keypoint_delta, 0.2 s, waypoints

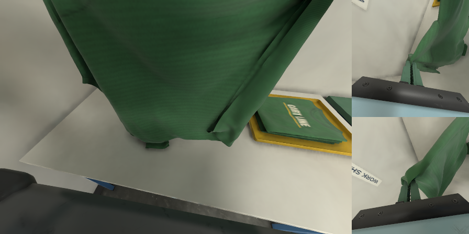R 207 -17 267, -37 54 76, -32 69 -65, 4. L -267 -54 336, 37 64 67, 0 72 -69, 3. Base. Head 9 49. Camera 488, 0 75 66, 100 0 0

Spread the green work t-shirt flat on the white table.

R500480498501497503499504497 L500480498499504497499498503 E498502
